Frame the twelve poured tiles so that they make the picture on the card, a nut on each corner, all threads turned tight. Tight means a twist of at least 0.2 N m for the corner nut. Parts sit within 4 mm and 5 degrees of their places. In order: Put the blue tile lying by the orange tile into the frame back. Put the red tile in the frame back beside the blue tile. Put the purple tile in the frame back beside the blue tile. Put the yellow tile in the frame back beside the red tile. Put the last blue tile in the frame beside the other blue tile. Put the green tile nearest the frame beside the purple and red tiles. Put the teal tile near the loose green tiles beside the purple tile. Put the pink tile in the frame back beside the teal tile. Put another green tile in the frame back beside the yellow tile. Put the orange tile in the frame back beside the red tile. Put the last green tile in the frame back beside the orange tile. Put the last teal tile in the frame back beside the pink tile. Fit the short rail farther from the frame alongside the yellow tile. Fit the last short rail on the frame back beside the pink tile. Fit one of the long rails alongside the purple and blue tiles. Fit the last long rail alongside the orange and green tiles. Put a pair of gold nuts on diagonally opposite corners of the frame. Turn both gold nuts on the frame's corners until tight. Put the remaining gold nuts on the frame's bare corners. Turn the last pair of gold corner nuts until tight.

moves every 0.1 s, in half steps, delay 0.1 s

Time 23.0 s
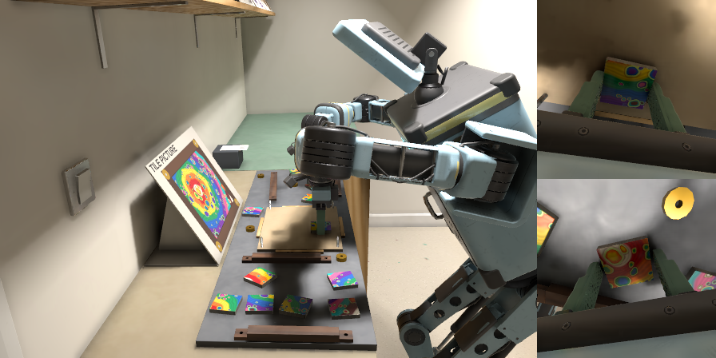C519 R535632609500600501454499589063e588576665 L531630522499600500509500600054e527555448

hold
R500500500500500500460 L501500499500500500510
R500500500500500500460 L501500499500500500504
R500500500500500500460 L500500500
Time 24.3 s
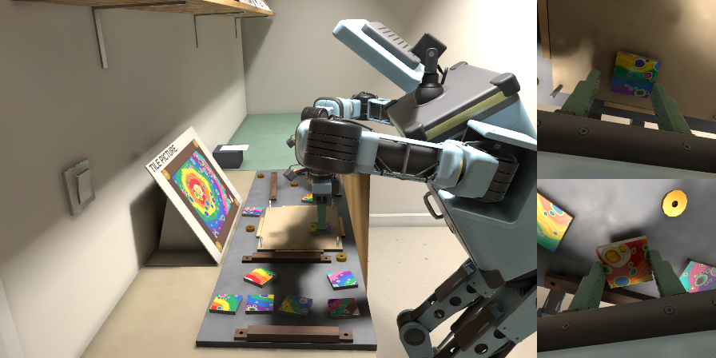C519 R535623606499600501456498590053e587574664 L532623518499600500507500600063e529551444

R476488400499518499500e411490452 L507494402500490500500e535496404
R474498393499518499500 L508500398500488500500
R474500393499518501500 L509500396499488499500
R477500393499520501500 L508500398499490499500
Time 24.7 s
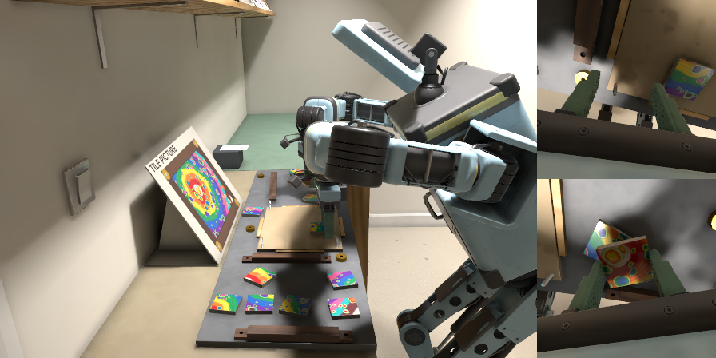C519 R530621585500600502468498595053e569572654 L533621497499600501499499600063e537550424

R477500393500520500500e421496423 L508500398499490499500
R477500393500518500500e428494419 L509500396499488499500
R475500395499518501500e435496412 L508502398499488499500
R475500395499518501500e442500410 L507504408500490500500
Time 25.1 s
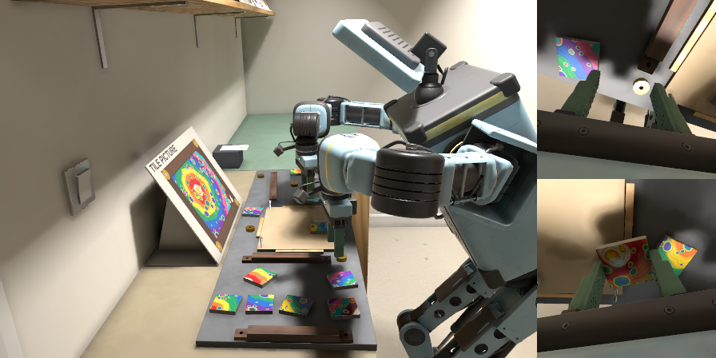C519 R525621561499600502482498598053e551571637 L535621475499600501491499600063e551554403

R477500396500520500500e449498405 L506508423500492500500
R477500396500520500500e456496401 L504518452
R477500396499518501500e464496404 L502524477499498499500
R479504406499516501500e473500409 L501518493
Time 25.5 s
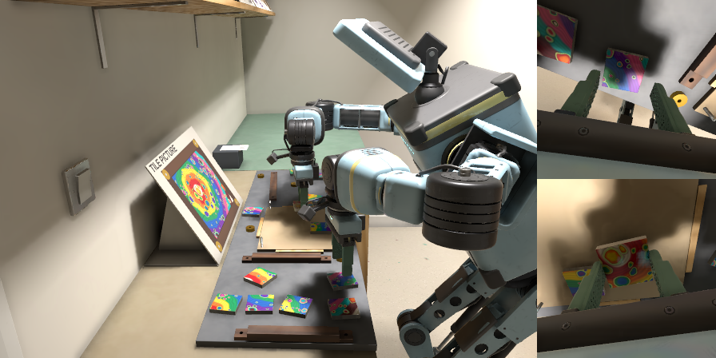C519 R520621538499600503497497600053e540571615 L537624461499600501486499599063e566560390

R480506419499514501500e482500423
R487516447499510501500
R494522475
R497516492
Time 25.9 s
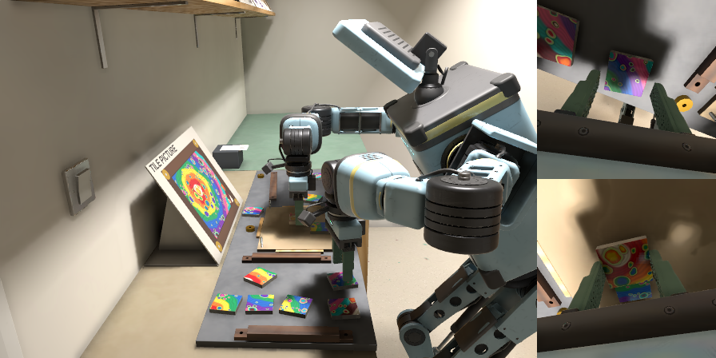C519 R517623523499600502506498600053e535571599 L537625461500600501486499599063e567561390

hold
hold
hold
R501512501500500497500 L500518500
R502522504501500496500 L500534500
